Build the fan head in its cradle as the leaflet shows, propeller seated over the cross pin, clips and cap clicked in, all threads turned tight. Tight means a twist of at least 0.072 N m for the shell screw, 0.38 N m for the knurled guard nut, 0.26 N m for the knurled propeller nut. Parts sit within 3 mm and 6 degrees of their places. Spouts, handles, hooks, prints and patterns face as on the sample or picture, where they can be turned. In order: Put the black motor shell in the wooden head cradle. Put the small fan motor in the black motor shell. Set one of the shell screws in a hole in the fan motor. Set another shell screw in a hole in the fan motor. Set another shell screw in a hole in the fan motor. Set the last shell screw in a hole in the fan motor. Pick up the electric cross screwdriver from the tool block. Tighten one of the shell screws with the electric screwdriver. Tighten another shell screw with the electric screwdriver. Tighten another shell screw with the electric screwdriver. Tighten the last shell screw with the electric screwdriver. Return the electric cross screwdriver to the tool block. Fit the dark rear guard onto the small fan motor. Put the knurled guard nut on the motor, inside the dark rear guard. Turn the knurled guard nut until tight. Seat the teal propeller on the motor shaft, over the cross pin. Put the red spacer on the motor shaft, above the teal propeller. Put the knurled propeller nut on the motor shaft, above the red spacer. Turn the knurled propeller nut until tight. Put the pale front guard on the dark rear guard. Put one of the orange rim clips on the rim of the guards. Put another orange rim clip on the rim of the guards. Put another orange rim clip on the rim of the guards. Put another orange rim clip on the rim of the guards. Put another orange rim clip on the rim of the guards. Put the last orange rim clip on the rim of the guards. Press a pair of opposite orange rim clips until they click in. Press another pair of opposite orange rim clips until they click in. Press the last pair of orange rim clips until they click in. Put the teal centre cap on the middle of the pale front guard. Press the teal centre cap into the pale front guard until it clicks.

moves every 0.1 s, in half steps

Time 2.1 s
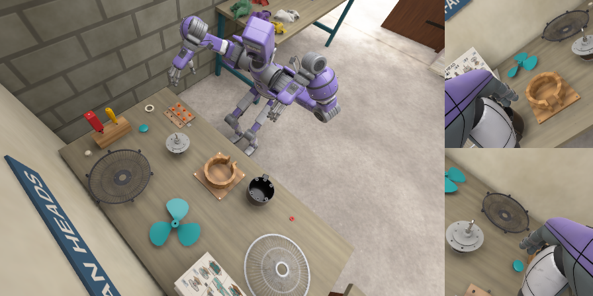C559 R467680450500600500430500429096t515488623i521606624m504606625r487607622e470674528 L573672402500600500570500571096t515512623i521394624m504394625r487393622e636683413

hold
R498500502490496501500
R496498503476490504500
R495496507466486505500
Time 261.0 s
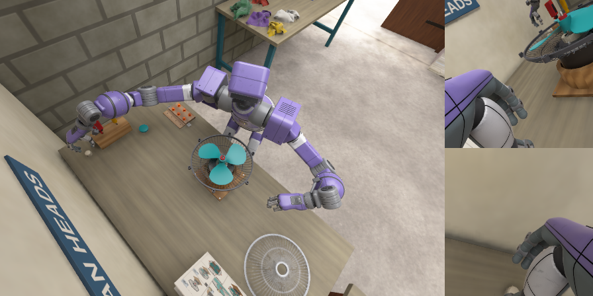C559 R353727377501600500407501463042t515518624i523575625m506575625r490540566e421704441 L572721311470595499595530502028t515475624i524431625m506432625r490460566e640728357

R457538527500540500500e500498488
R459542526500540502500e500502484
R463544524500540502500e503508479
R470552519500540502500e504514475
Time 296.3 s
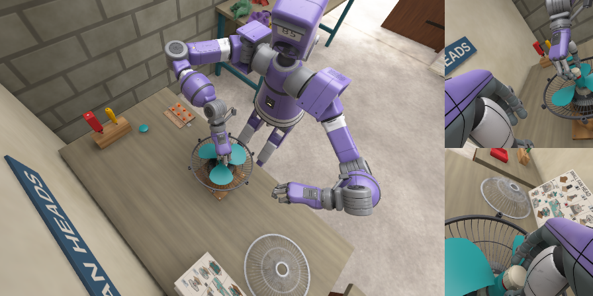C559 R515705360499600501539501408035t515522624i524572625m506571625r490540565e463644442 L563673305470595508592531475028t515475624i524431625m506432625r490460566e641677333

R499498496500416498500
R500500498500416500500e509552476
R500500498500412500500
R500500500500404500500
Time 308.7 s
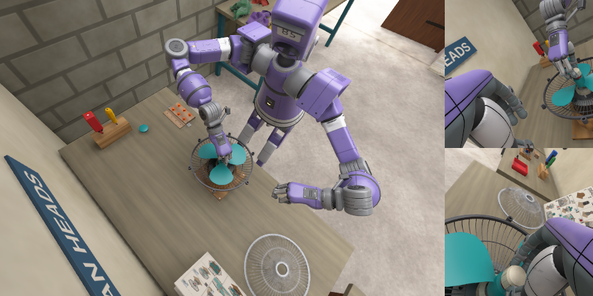C559 R515705359499600500543501410022t514528624i524565625m506563625r490540558e463642441 L563673305470595508592531475028t515475624i524431625m506432625r490460566e641678332

R502502502500590500500
R502500500498598500500r500501499
R502500500498604500500
R502500500500604500500
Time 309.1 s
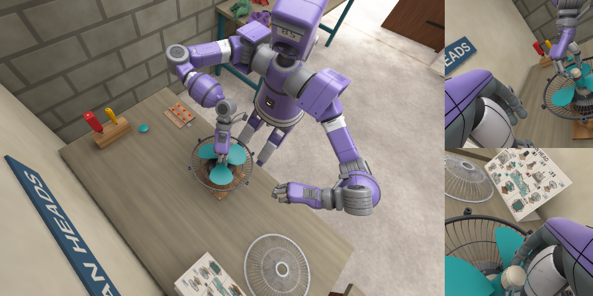C559 R515705359500600500479500402022t515527624i524565625m505563625r490542556e465646435 L563673305470595508592531475028t515475624i524431625m506432625r490460566e641678332

R504500499500606500500m500492497r500501499e543520411
R504500499500588500500
R504500499500550502500
hold
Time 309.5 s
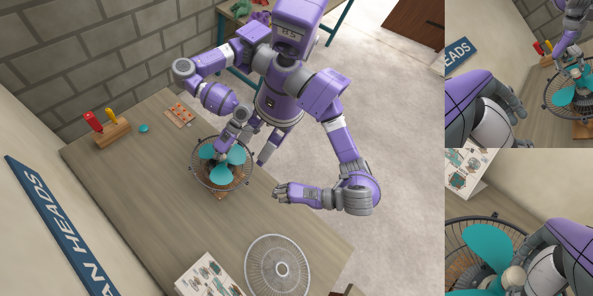C559 R515705359500600500429500430022t514527624i524565625m505563625r490543556e472650421 L563673304470595508592531475028t515475624i524431625m506432625r490460566e641677332

R502500500500502500500
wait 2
Rt502510498i499495499m500495499
Rt500501500i500499500m500499500
Rt500499500i500501500m500501500
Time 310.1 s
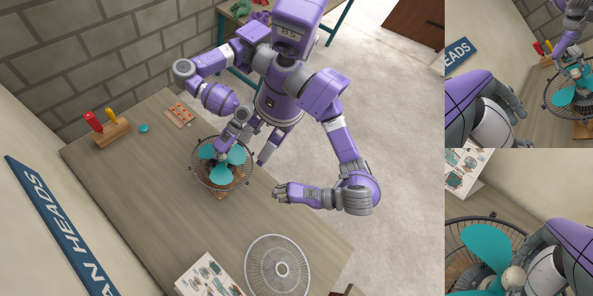C559 R515705359500600499428499431023t514527624i523565625m505564626r490543556e472650421 L563673305470595508592531475028t515475624i524431625m506432625r490460566e641677332

R502502500502492500500t500499500i500502500m500501500
R502502500502458500500t501498500i500502500m500502500
R500502500500418500500t501498500i500503500m500503500e462482568
R498500500500396500500t501496500i500503500m500507500r500499503
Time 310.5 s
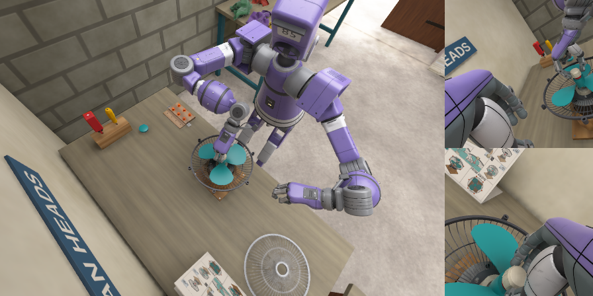C559 R515705359500600500450500413028t514524625i524568625m505566626r490543556e468648427 L563673304470595508592531475028t515475624i524431625m506432625r490460566e641678332

R498500500500392500500t501498500i500503500m501508500r500499505
R500498500500398500500m501504500r500499505e477476564
R500500500500404498500r500499506e488460540
R498500498500414498500r500499505
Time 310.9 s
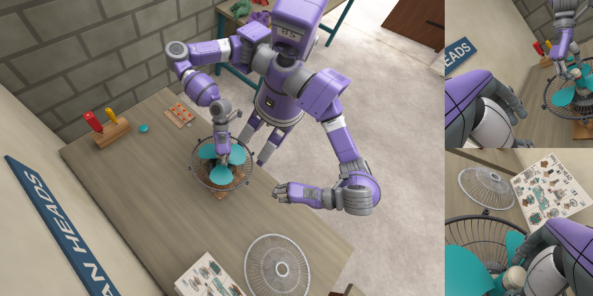C559 R516705360499600500520501402035t515522625i524571626m506572626r490541561e463643440 L563673305470595507592531475028t515475624i524431625m506432625r490460566e641677332

R498500498500418498500r500499504
R498498498500422500500
R499498496500418500500r500500501e506546483
R502500498500412500500r500500501e510570470
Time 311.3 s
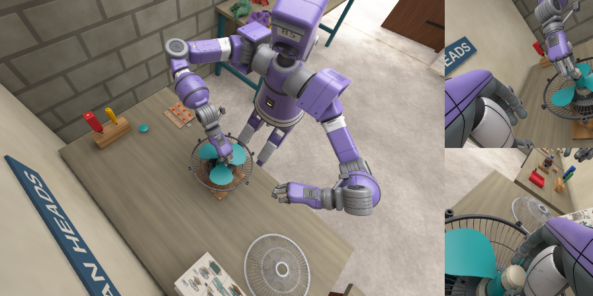C559 R515705359499600500569501428034t515522625i524571626m506572626r490540565e463643439 L563673305470595508592531475028t515475624i524431625m506432625r490460566e641677332

R502502500502402498500
R500502500502394500500
R502498498500392500500
R502500500500390500500e548506412
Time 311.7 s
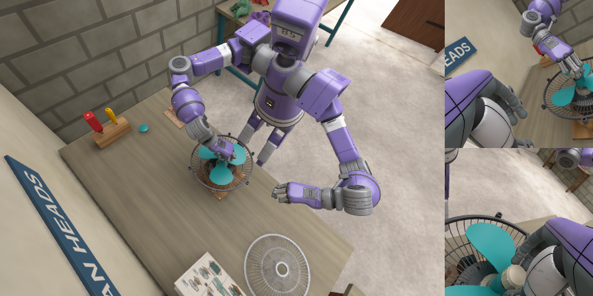C559 R515705359500600500600500491034t515522625i524571626m506572626r490540566e469653427 L563673304470595507592531475028t515475624i524431625m506432625r490460566e641677332

R502500500500390502500
R500500500500388502500e562480412
R500500500500416502500t500506500i500495500m500494500
R500498500500458502500
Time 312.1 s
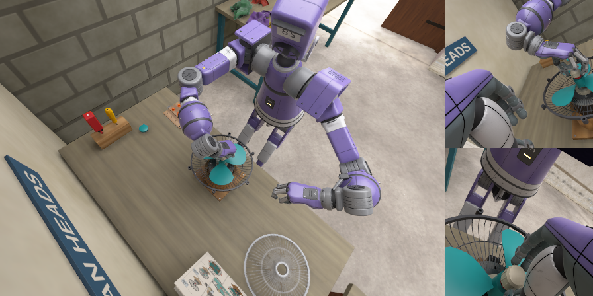C559 R516705359501600500581499558032t515523625i524570626m506571626r490540566e480651411 L563673304470595507592531475028t515475624i524431625m506432625r490460566e641677332

Ri500494500m500494500
Rt500501500i500494500m500494500
Ri500499500m500494500
R498502500498498502500t501505499i500497499m500498499
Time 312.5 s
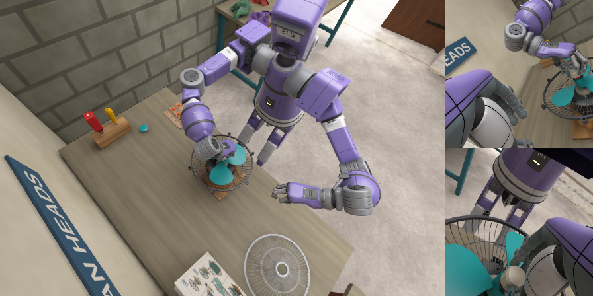C559 R516705359501600500578499563025t515525625i524566626m506565626r490540566e481651410 L563673305470595508592531475028t515475624i524431625m506432625r490460566e641678332

R498502498498520502500t501514496i499495498m500496497r500500498
R498502498500562500500t502519494i499491497m500494496r500500497e464500544
R496502501500598500500t502519494i498490497m499492496
R496500503500608500500m499491497r500500497
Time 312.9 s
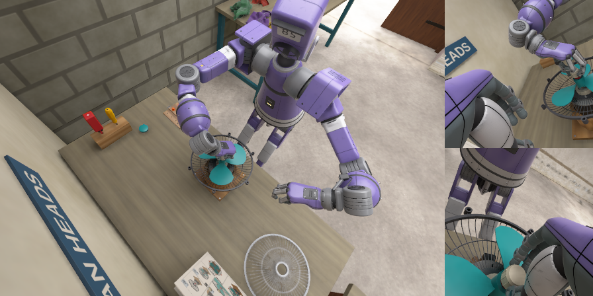C559 R515705359499600500595501531022t514529624i524566625m506564625r490540563e474651417 L563673304470595508592531475028t515475624i524431625m506432625r490460566e641678332

R498500502500608498500t504518495i498489497r500500497e449494589
R500500500500610498500
R500500500498606498500r500500497
R500500502498598498500e473460563
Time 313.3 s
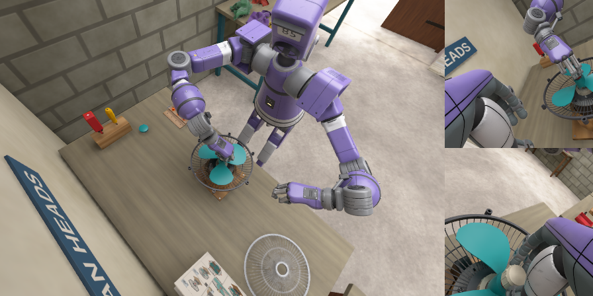C559 R515705359499600500590501457021t514528624i524565625m506563625r490540560e465649434 L563673304470595508592531475028t515475624i524431625m506432625r490460566e641677333

R500500502498590498500e484438543
R500500502500582500500m500493497r500501498
R502500502500578500500e496476517
R502502502500576500500
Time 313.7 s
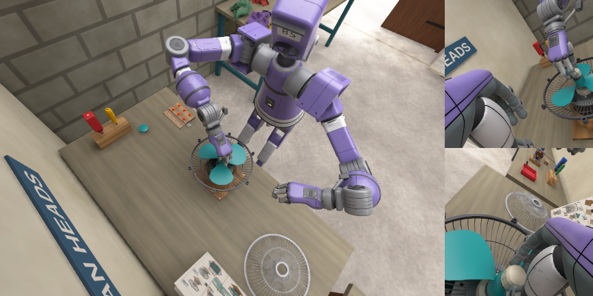C559 R515705359499600500551501414021t514528624i524565625m506564625r490541558e463639440 L563673304470595508592531475028t515475624i524431625m506432625r490460566e641677332

R502500502500582498500r500501498
R502500502500588500500
R502500500498596500500
R502500500498602500500
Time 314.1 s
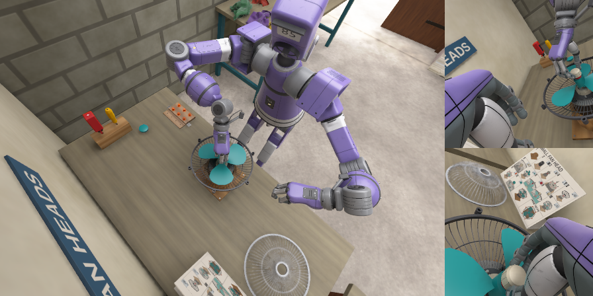C559 R515705360500600500493500400021t513528624i524565625m506564625r490542556e464643437 L563673305470595508592531475028t515475624i524431625m506432625r490460566e641677333

R504500499500608500500e534522418
R504500499500610500500
R504500497500580502500
R502500500500538502500
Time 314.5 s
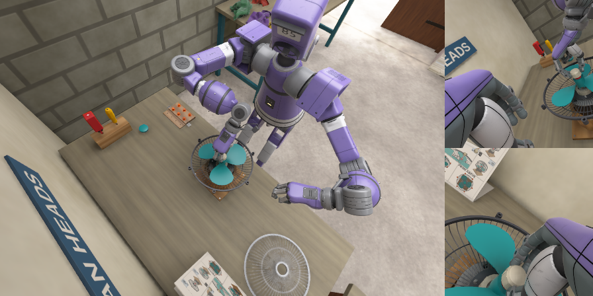C559 R515705359501600499431500427021t513528624i524565625m506564625r490542556e471648422 L563673304470595508592531475028t515475624i524431625m506432625r490460566e641677333

Rt506518495m500492497r500501500
hold
Rt505517495i498491497m500493497
Rt502508498i499496499m500497499
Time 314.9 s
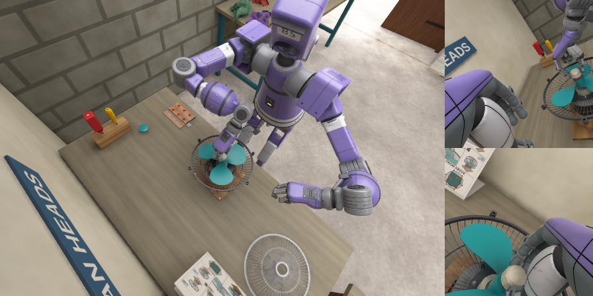C559 R515705360500600499428500430022t514528624i524565625m506564625r490543556e472648421 L563673305470595508592531475028t515475624i524431625m506432625r490460566e641677333

Rt499500500i501500500m500501500r500499500
Rt499499500i500501500m500501500
R502500498t500499500i500502500m500502500
R502500498502468500500t500498500i500502500m500502500e485486522
R500500498502424500500t500497500i500504500m500504500
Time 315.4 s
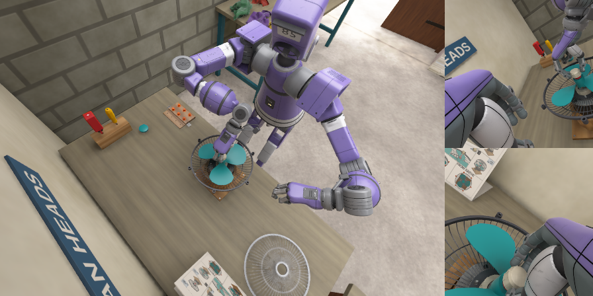C559 R516705359500600500433500425027t513525624i524568626m506567625r490542556e471647422 L563673304470595508592531475028t515475624i524431625m506432625r490460566e641677333

R498500500500394500500t502496500m500505500r500499504e456478587
R496500503500384500500r500499505
R498500502500392500500t502499500r500499505
R498500500500402500500m501500500r500499506e486462544
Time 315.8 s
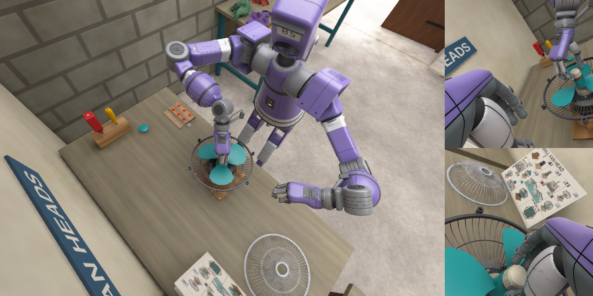C559 R515705360499600501512501401034t515522624i524571626m506571625r490541561e464643438 L563673305470595508592531475028t515475624i524431625m506432625r490460566e641677333

R500500498500414498500r500499505
R497498496500422498500
R498500498500426498500r500500502
R498498498498424500500e504514485
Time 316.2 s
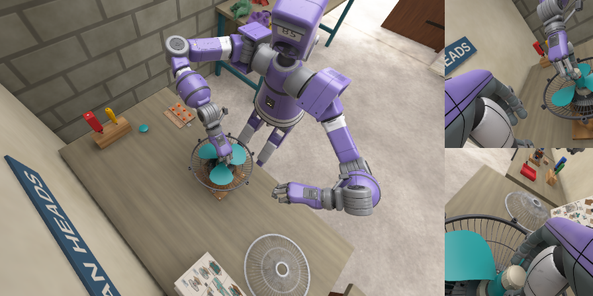C559 R515705359500600500562501421034t515522624i524571626m507571625r490540566e464638440 L563673305470595508592531475028t515475624i524431625m506432625r490460566e641677333

R500500500500418500500
R502500498500410498500
R504500499500400498500e522546442
R502500500500390500500
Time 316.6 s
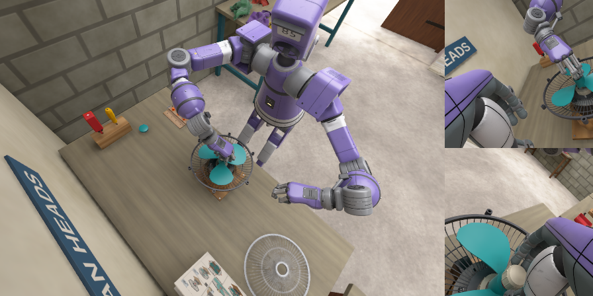C559 R515705359500600500597500474034t515522624i524571626m507571625r490540566e466646432 L563673305470595508592531475028t515475624i524431625m506432625r490460566e641677333

R502500500500386502500e545518410
R502502500500382500500
R502500498500382502500e565500407
R502500500500384502500
